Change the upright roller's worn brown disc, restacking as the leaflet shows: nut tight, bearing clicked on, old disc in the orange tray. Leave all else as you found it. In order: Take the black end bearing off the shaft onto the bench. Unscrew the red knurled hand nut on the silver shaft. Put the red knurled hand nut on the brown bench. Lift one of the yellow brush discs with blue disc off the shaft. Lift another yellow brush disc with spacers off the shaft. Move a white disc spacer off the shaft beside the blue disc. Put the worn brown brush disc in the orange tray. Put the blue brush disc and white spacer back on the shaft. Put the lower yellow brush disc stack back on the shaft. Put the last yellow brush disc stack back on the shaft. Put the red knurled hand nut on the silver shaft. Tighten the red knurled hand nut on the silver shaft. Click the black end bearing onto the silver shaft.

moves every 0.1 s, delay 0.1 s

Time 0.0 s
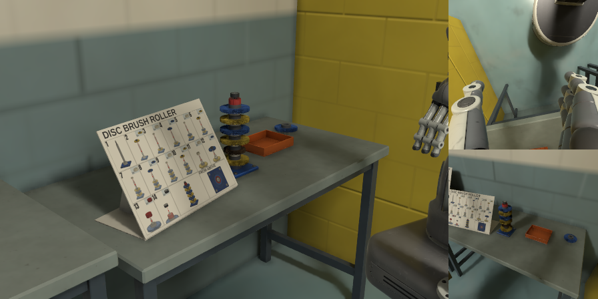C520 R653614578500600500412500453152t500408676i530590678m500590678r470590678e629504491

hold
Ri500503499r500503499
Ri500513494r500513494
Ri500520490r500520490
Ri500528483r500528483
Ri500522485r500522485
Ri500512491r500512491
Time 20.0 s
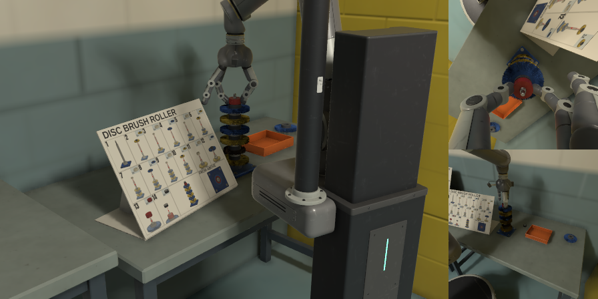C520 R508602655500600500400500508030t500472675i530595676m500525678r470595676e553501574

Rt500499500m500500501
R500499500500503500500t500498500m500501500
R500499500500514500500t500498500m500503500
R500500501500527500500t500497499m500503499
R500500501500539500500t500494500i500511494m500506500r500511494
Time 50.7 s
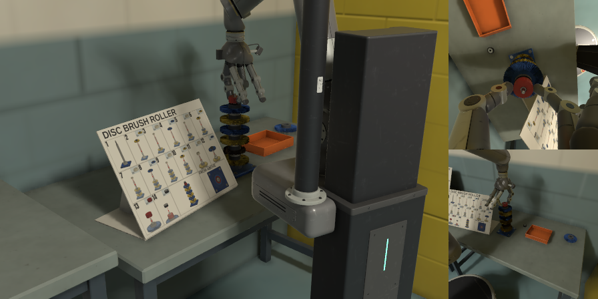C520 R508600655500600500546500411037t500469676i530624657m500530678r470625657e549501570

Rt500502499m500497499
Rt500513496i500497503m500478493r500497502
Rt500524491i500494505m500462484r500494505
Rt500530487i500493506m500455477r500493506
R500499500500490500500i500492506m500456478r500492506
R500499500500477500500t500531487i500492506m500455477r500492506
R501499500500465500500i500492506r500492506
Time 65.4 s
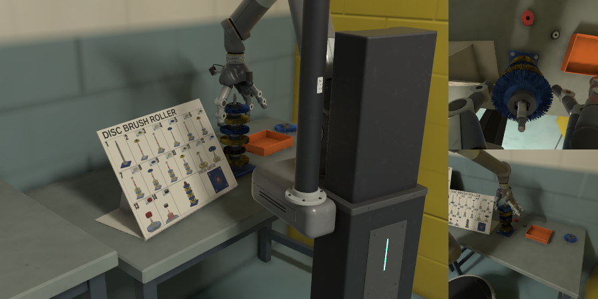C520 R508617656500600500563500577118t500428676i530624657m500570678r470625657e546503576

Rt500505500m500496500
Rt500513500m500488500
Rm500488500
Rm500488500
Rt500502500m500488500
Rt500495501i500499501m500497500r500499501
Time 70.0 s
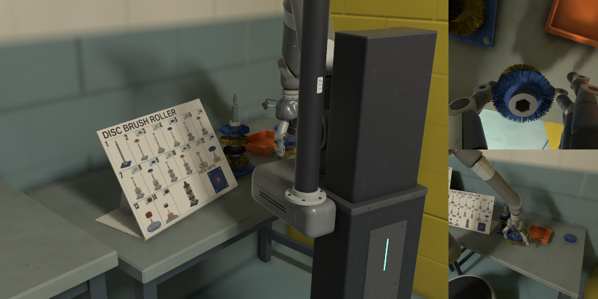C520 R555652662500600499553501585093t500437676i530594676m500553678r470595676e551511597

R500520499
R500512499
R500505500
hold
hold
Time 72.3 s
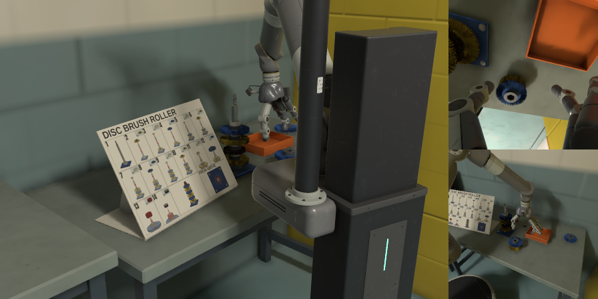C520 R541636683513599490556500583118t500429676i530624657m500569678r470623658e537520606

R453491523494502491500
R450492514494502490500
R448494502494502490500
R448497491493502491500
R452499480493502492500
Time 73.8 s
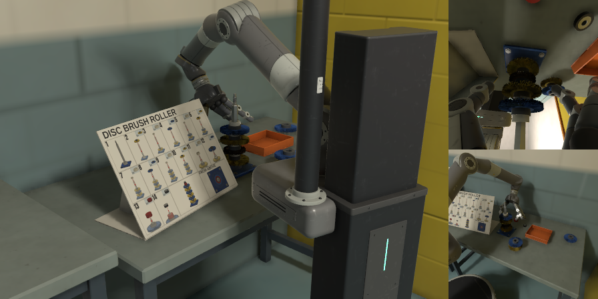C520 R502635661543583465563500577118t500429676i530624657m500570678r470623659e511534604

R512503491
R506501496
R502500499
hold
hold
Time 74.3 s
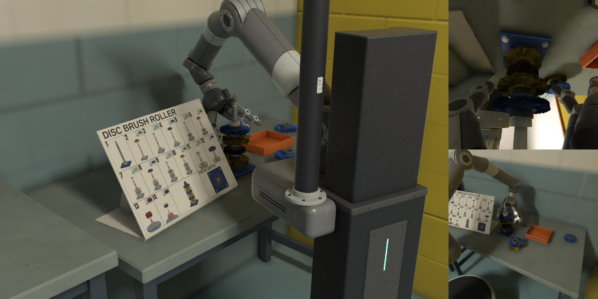C520 R507636657543583465563500577118t500429676i530624657m500570678r470623659e512532602

Rt500508500m500492500r500502498
Rt500512500m500488500
Rm500488500
Rt500507500m500488500
Rt500494500m500499500
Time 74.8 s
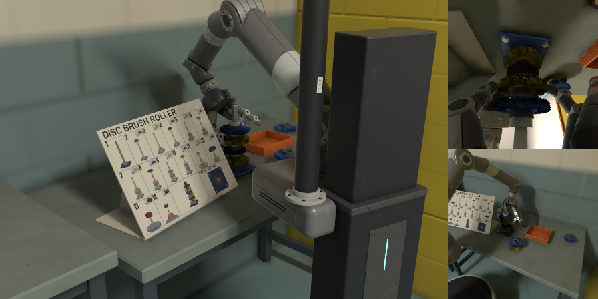C520 R507637657544583465563500577097t500438676i530624657m500558678r470622660e512532602

Rt500498501i500498501m500495500r500502498
Rt500505501i500493506m500487500r500498501
Rt500516500i500493506m500475497r500494505
Ri500492506r500493506
Rt500517499i500492506m500476497r500494504
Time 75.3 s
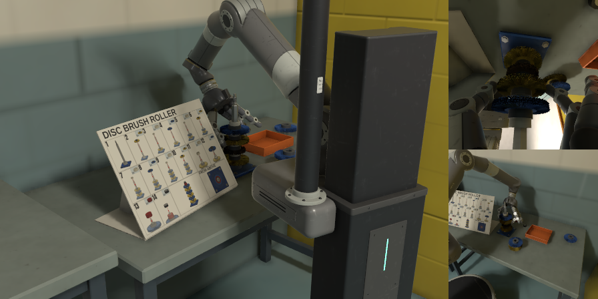C520 R507637657544583465563500577093t500437676i530617663m500553678r470615666e512532602

R500496499i500492506m500476497r500495504
R500491500i500492505r500495503
R500482500t500515500i500492505r500494504
R500471500i500492505
R500462500i500492505r500495503
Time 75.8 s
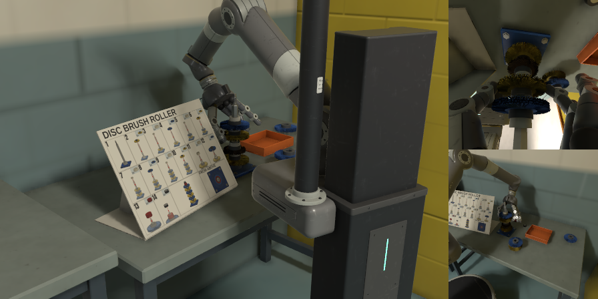C520 R507629657543583465563500577093t500438676i530605671m500554678r470606671e513529600

R500459500i500492504
R500459500
R500459500
R500458500i500497501r500498501
R500458500
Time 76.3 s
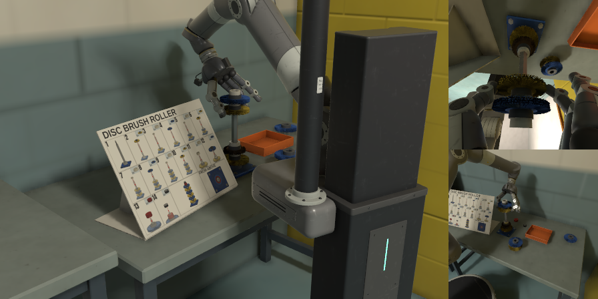C520 R507606657543583465563500577093t500438676i530596676m500553678r470603673e518522595

R502461500
R505465501499501500500r500498501
R517475504499503500500
R535490508499506499500
R546506510499508499500
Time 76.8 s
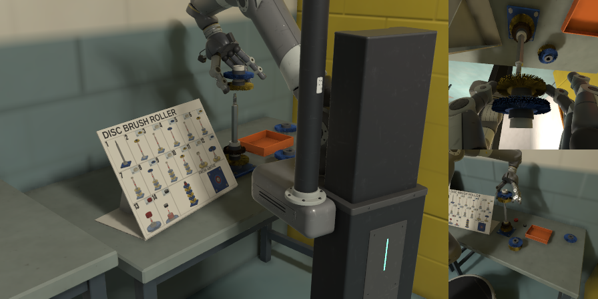C520 R514591659541583463567500574092t500438676i530595676m500553678r470600674e524518594

R547518509499509500500
R544527508500509500500
R541532507500509500500
R538536506500509500500
R535539505501509500500
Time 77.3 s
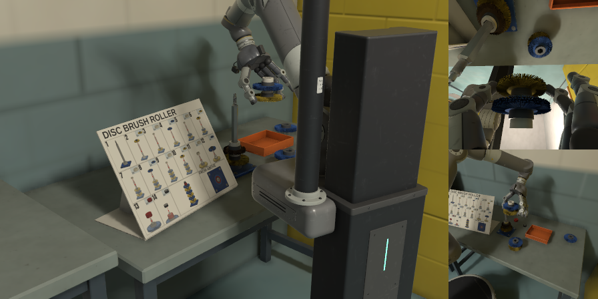C520 R538606663534582455579501561092t500437676i530595676m500553678r470600674e530519601

R532542504501509500500
R531543504501509499500
R526542503501508500500
R518540501501506500500
R511533501501503500500
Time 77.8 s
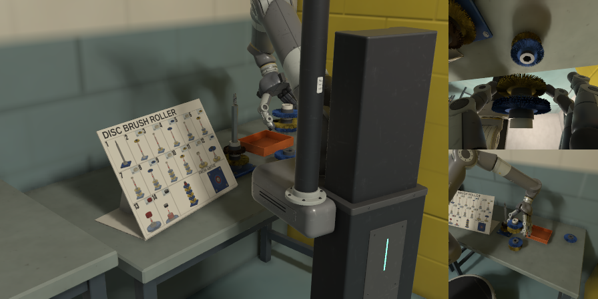C520 R553629664527582450588501548092t500437676i530595676m500553678r470600674e532527611

R504524501501501500500
R501514500
hold
hold
hold
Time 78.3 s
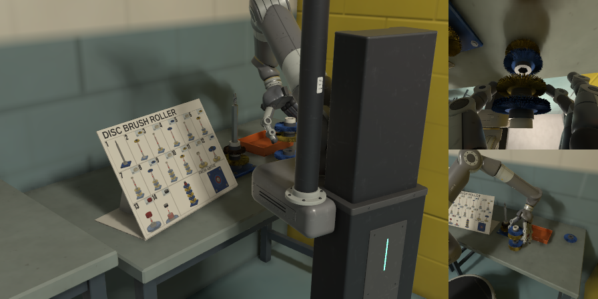C520 R554636664527583450588500547092t500437676i530595676m500553678r470600674e531529614

R499500500
hold
R500500500
R500500500
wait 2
R500507500501500500500
R500515500502500500500
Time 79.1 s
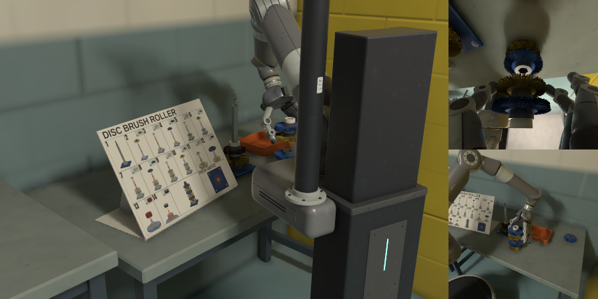C520 R554637664527583451588500547092t500437676i530595676m500553678r470600674e531530614

R500520499
R501520499501500499500
R501516499
R500510500
R500504500
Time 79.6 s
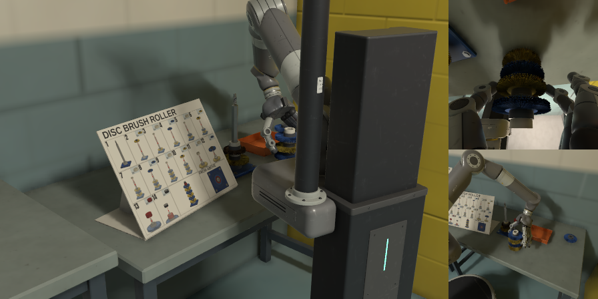C520 R554647664528583452588498547092t500437676i530595676m500553678r470600674e529533616

hold
R500500500
hold
Rt500512500m500482498r500499500
R500500501t500504500m500494500
Rt500499500m500501500r500501500
Rt500498500m500502500r500501500
R499500500t500497501m500503500
Rt500496501m500503500
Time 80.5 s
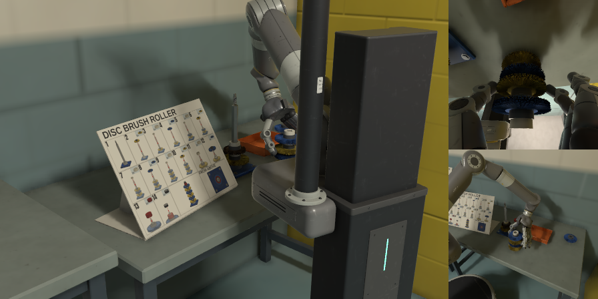C520 R554647664527583452588498547097t500435676i530595676m500556678r470601674e529533616

R499500502
R497498507t500499500i500505497m500504500r500504497
R493497514t500498499i500516491m500510500r500513492
R487495523i500517491r500518487
R484493530t500499500i500521487r500515490
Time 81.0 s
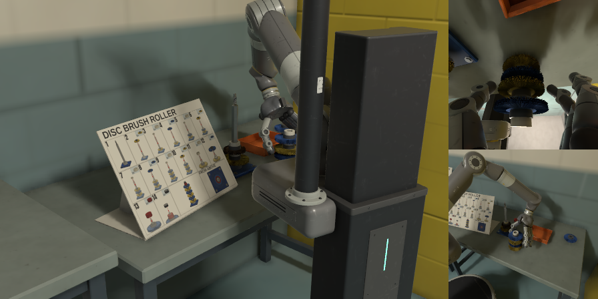C520 R552646669527583452588498547108t500432676i530604671m500563678r470608670e528537619

R486494527i500515489r500512491
R490496520i500511492r500508494
R495498510t500500499i500506495
Rr500502498
R500500500r500502498
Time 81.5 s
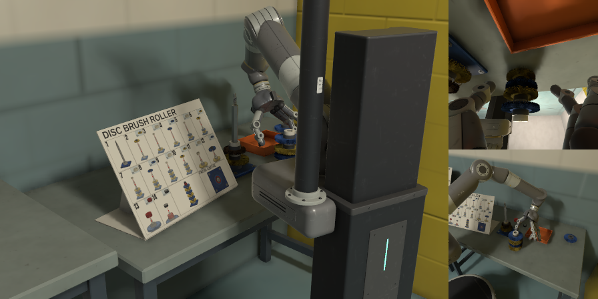C520 R546644680528583452588498547113t500431676i530624657m500567678r470623659e528543624

Rr500503497
R499500500t500504500m500496500r500503497
R493498499500499500500t500512500m500488500
R485495498500498500500m500488500
R473488500500495500500t500509500m500488500r500503497
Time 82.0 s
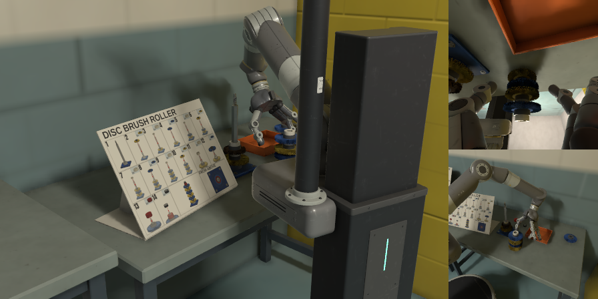C520 R543643679528583453587498549096t500439676i530625657m500558678r470622660e527543623

R463482501500493500500t500505500m500488500
R456479502500492500500t500504500m500488500
R454479502499491500500t500506500m500488500
R454481501499490501500t500508500m500488500
R453484498499490500500t500511500m500495500
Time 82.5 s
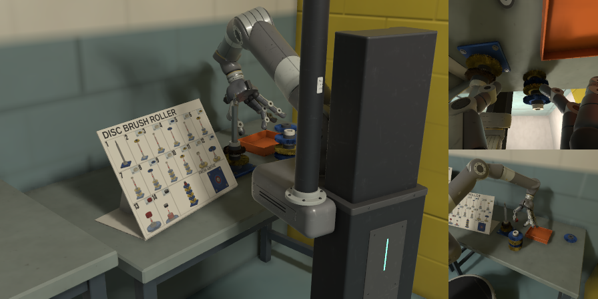C520 R520632681535584458578499562071t500446676i530625657m500541678r470621660e519544619

R452489493499490500500t500512500m500495500
R451496489499490500500t500512500m500496500
R456505483499491500500t500501500m500498500
R462513477499492500500t500503500i500499501m500492499r500502498
R478516476499494500500t500503500i500500499m500499500r500504496
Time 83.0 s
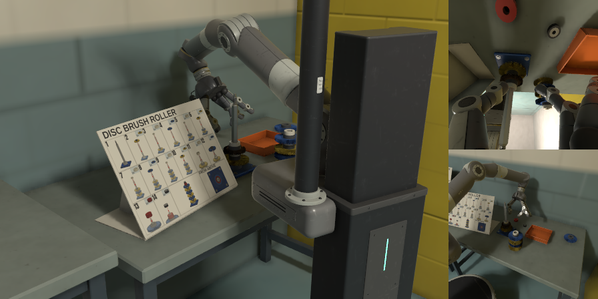C520 R495632673542583463566500575055t500457676i530624657m500535678r470621661e508547613

R496514477500496501500t500505500r500504496
R513511478t500505500i500501499
R522508479m500495499r500504496
R524507480t500507498i500500499m500487497r500501499
R523507482t500502500i500504496m500501500r500503497
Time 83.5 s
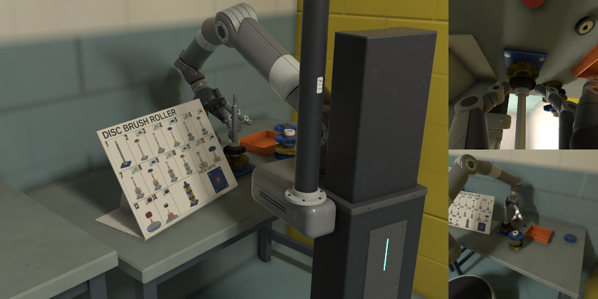C520 R501638661543583465563500577043t500463676i530621660m500529677r470619662e509537605

R517505486r500503497
R512502491i500503497r500506494
R506501496i500503497
hold
Ri500506495
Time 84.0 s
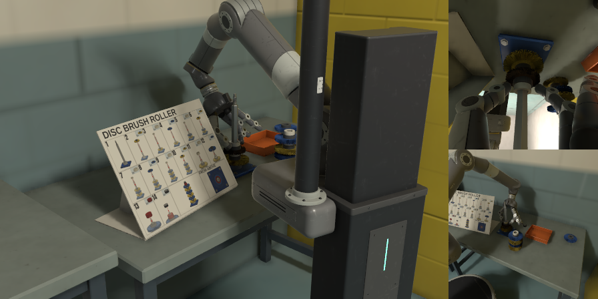C520 R507640657543583465563500577047t500464676i530618662m500534678r470619662e511533602

hold
Ri500505496
Ri500503497
R500499500
R501499500
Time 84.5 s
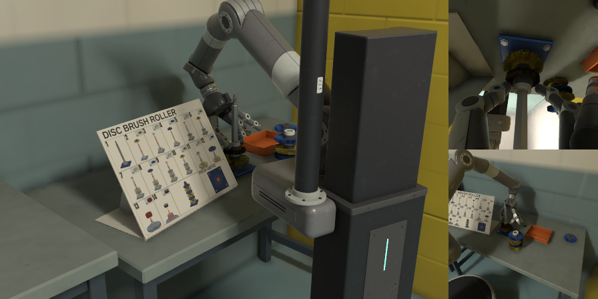C520 R507640657543583465563500577048t500463676i530624657m500534678r470619662e511533602

hold
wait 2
Rt500508500m500492500
Rt500512500m500489500
Rt500512500m500489500
Rt500499500m500488500
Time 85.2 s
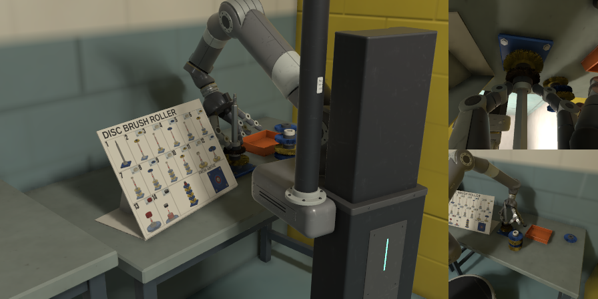C520 R507640657543583465563500577035t500470677i530625657m500528678r470619662e511533602

Rt500503498i500499501m500495498r500505495
Rt500505498i500494505m500493497r500502498
R500497500t500508498i500493506m500496497r500501500
R500491500t500509498i500492506m500493498r500499500
R500481500i500492506
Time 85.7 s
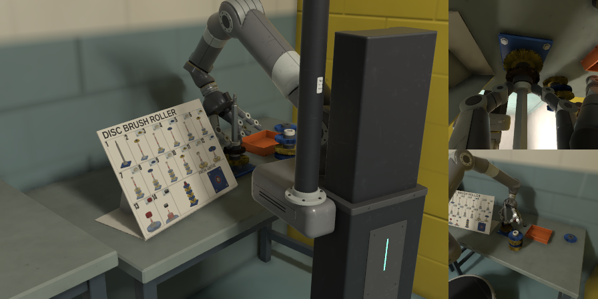C520 R507638657543583465563500577032t500470676i530618662m500525677r470618663e511532602

R500469500t500508498i500492506m500492498r500495504
R500460500i500492505r500492505
R501456501t500508498i500492505m500490497r500492505
R501455501t500509498i500492505m500488497r500492505
R500455501499500499500t500510497i500492505m500487496r500492505
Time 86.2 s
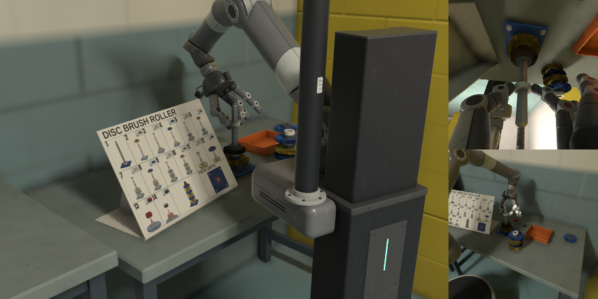C520 R507617657542584465563500577031t500471676i530606670m500525678r470609669e516524597

R500454500t500511497i500492505m500486496r500492505
R500454501i500493504r500492505
R501458503499499499500r500493504
R502465507499497499500m500485495
R505476519499493500500
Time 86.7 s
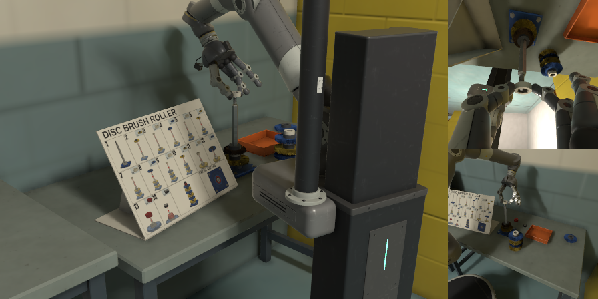C520 R507594658544583466562500579030t500472676i530597676m500525678r470598675e520520594

R511489536499487500500
R515499547499482499500
R516505551500480499500
R517507550500479499500
R519509549500477500500
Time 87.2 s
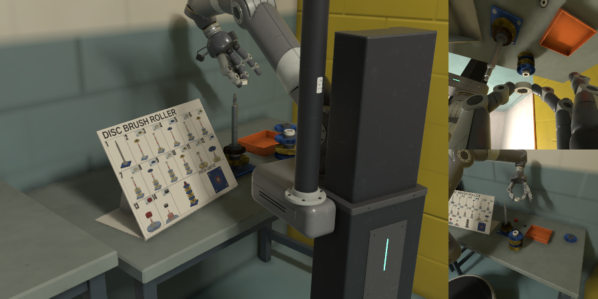C520 R515592682553583481534501594030t500472676i530597676m500525678r470597676e519529606

R519512549501476500500
R520512548501476500500
R520514548501475500500
R521516547501474500500
R522517545501474501500
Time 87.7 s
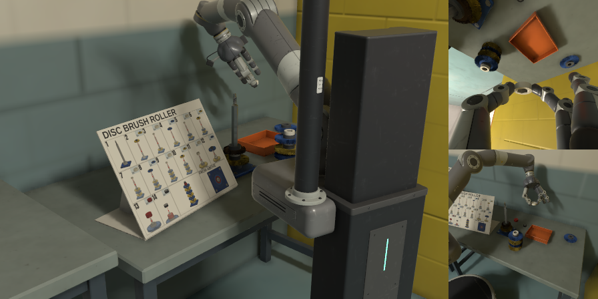C520 R526600709556583505489502599030t500472676i530597676m500525678r470597676e523534614

R522518545502474501500
R523519545502474501500
R523521544501473500500
R524522544501473500500
R525523543501474501500
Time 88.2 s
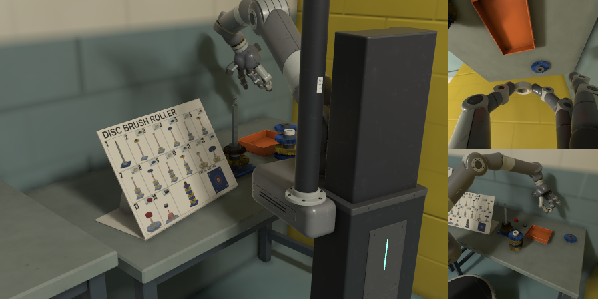C520 R539610733547583530444502583030t500472676i530597676m500525678r470597676e533534619

R525524542501475501500
R526525541502475501500
R526526541502476501500
R527528540501476501500
R526530540501477501500
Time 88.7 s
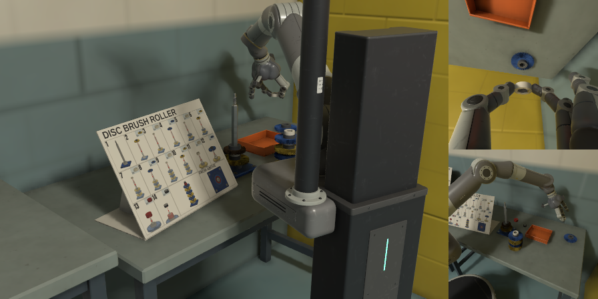C520 R553624756529583547414501550030t500472676i530597676m500525678r470597676e549541629

R527531538501478501500
R525531534501481501500
R522532528501484501500
R514530518501489501500
R506524508502494501500
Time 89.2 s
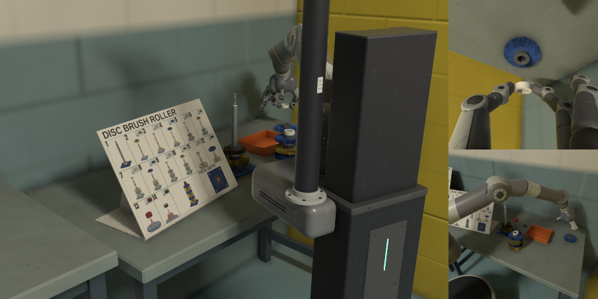C520 R565641772513584553402501521030t500472676i530597676m500525678r470597676e565558640

R500515502
R500507500t500508498i500499500m500487496r500499500
Rt500505499m500492498
Ri500501499m500493498r500501499
Rt500505499i500503498r500504498
R500502498i500504498r500505497
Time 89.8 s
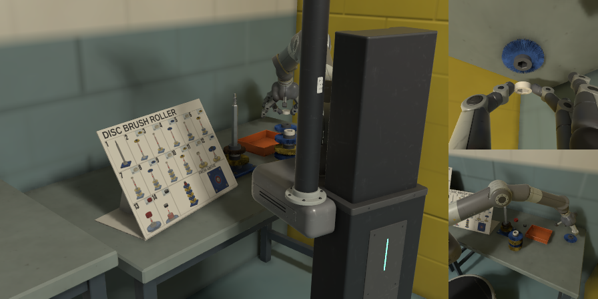C520 R565645773511583555402500519031t500471676i530597675m500526678r470596676e566560640

R500506495499500501500i500504498
R500511492
R500516490499499501500i500503499r500502499
R500517492499499501500
R501516496
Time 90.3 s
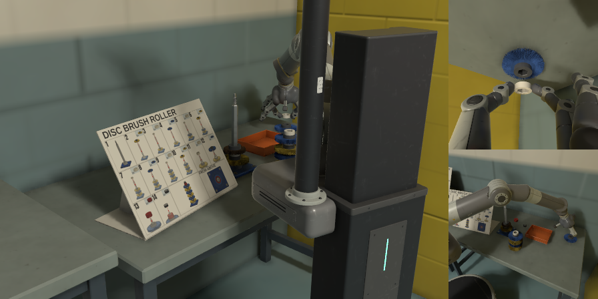C520 R565651769509584554402499519031t500471676i530602673m500526678r470601673e567558640

R500513499
R500509500
R500505500
hold
hold
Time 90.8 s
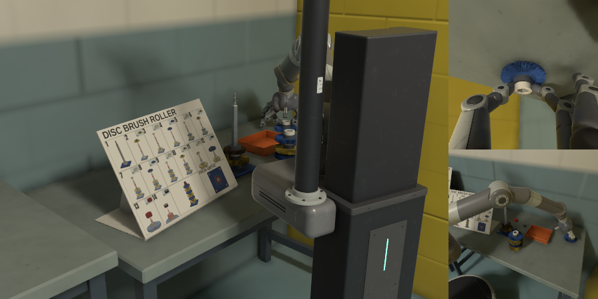C520 R565656769509584554402499519031t500471676i530603673m500526678r470602673e567560641

Rt500502499m500496499
R500500499t500501500m500499500
Rt500498500m500501500
Rt500497500m500503500
Rt500496500m500504500
R500499500t500492500i500506496m500508500r500506496
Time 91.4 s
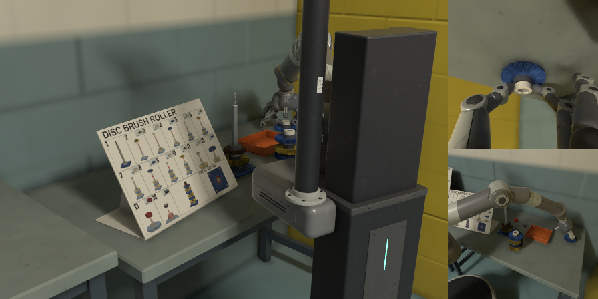C520 R565656769509584554402499519036t500469676i530603673m500528678r470602673e567560641

R499493497t500485500i500514491m500515500r500513492
R498486494t500479500i500515490m500521500r500514491
R493481487500504500500t500478500i500514489m500521500r500512492
R486482479500509500500i500509492r500510493
R475486470500514500500i500506494m500508499r500508494
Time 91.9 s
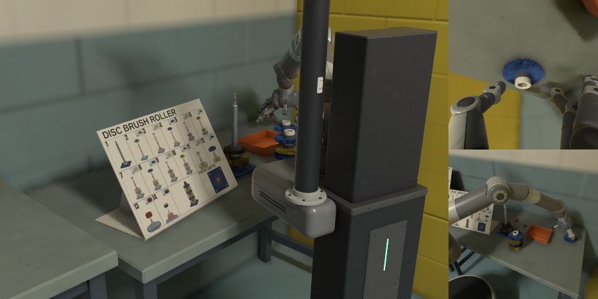C520 R563650764511584554403498523081t500447677i530619662m500552679r470617663e563550636

R469490463499519500500i500504497r500505496
R466493460499523499500
R465494460500525499500r500502498e449488481
R465495461500526499500
R466496461499527499500r500501499
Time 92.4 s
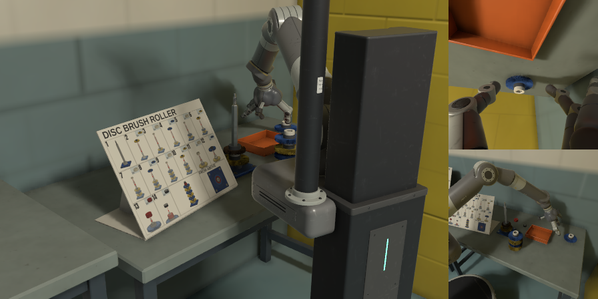C520 R546645744530584546419497558092t500441676i530625657m500557678r470624657e538540626

R466497461499527498500
R467497462499526498500
R468497463499526499500
R469497464499527499500
R469498464498527499500
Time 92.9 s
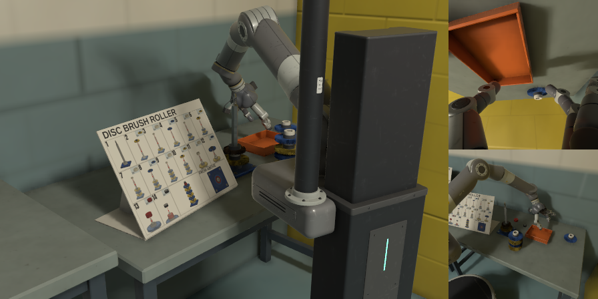C520 R529643723549583526456498590092t500441676i530624657m500557678r470625657e520544619

R469499463498526499500
R471499463499526499500
R470498462499527500500
R470498461499527500500
R470498460498526499500
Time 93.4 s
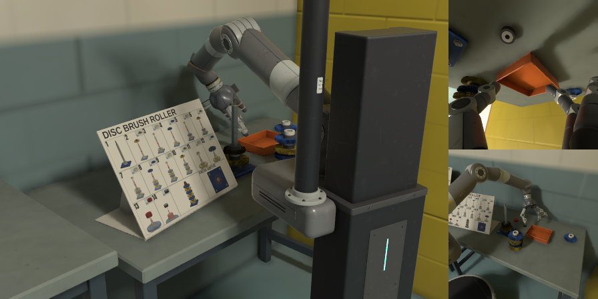C520 R513641703555584499504498600092t500441676i530624657m500557678r470625657e510551617

R470498459498526499500
R471499459499525500500
R473499458499524500500
R475498457498523500500
R482500460498519500500
